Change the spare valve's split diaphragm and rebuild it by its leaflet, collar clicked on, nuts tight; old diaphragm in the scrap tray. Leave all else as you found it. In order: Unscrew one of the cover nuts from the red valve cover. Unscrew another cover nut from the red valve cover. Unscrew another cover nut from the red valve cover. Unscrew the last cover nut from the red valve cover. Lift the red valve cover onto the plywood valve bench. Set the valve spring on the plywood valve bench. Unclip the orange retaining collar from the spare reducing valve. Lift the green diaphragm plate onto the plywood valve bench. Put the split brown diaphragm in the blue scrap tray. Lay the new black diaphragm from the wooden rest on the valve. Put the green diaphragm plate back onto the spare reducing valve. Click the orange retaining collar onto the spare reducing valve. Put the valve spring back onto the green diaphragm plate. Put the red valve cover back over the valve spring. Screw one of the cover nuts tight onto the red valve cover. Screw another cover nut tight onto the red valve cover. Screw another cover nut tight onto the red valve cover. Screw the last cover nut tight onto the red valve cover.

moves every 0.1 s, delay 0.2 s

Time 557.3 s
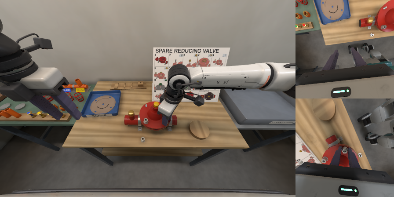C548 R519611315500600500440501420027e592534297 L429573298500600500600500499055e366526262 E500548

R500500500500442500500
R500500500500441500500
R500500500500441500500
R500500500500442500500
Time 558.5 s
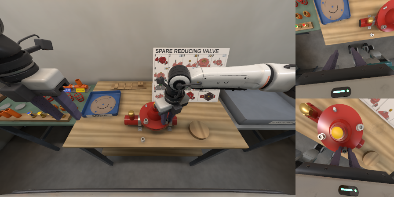C548 R519612315500600500588500548027e592534297 L429574298500600500600500499055e366526262 E500548

R500499500500499499500
hold
R500500500500500500500
R500500500500500500473
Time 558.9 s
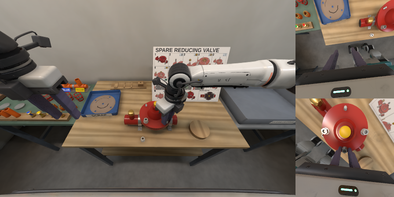C548 R519610315500600500579500561027e591531297 L429572298500600500600500499055e366526262 E500548

hold
hold
hold
hold
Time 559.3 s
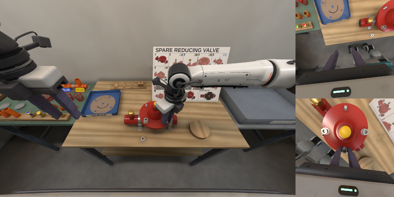C548 R519610315500600500579500561024e591531297 L429572298500600500600500499055e366526262 E500548

hold
R500500500500509500500
R500500500500529500500
R500500500500546500500
R500500500500553500500
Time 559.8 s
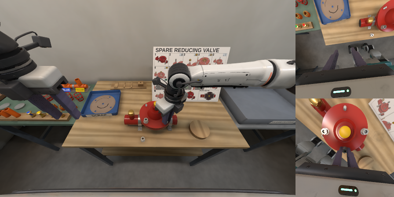C548 R519610315500600500582500557018e591531297 L429572298500600500600500499055e366526262 E500548

R500500500500554500500
R500500500500553500500
R500500500500553500500
R500500500500554500500e500497500
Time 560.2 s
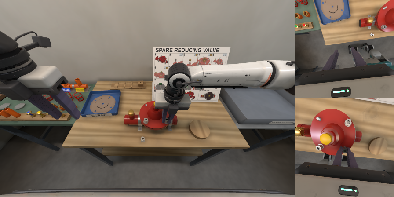C548 R519611314500600500600500496018e591532297 L429572298500600500600500499055e366526262 E500548

R501500500500554500500
R501500500500553500500
R501500500500553500500
R501500500500554500500
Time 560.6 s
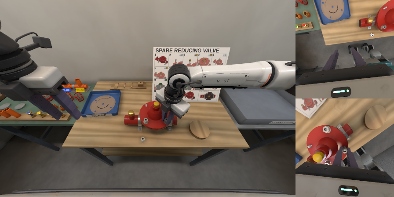C548 R519611315500600500559500419018e592532297 L429573298500600500600500499055e366526262 E500548

R501500500500554500500
R501500500500554500500
R501500500500553500500e500499500
R501500500500553500500
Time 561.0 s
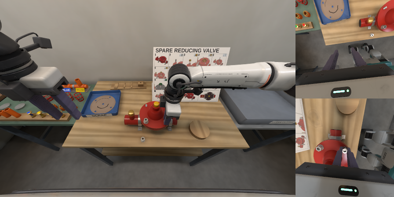C548 R519611315500600500483500401018e592533297 L429573298500600500600500499055e366526262 E500548

R501500500500554500500
R501500499500554500500
R501500499500551500500e499498500
R501500499500543500500
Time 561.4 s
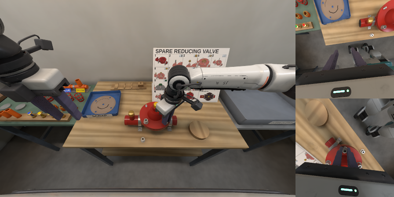C548 R519612315500600500417500444018e592535297 L429574298500600500600500499055e366527262 E500548

R500500499500535500500
R500500499500529500500
R500500499500524500500
R500500499500520500500
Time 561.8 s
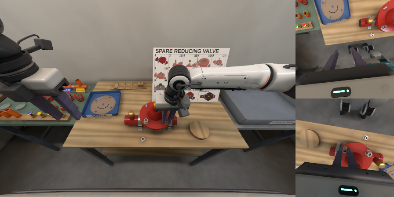C548 R519612315500600500400500506018e592534297 L429574298500600500600500499055e366527262 E500548

R500500499500517500500
R500500499499515500500
R500500500499512500500
hold
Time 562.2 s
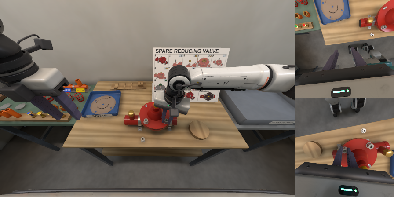C548 R519612315500600500406500535018e592535297 L429574298500600500600500499055e366527262 E500548

R500500500500499500500
hold
hold
hold
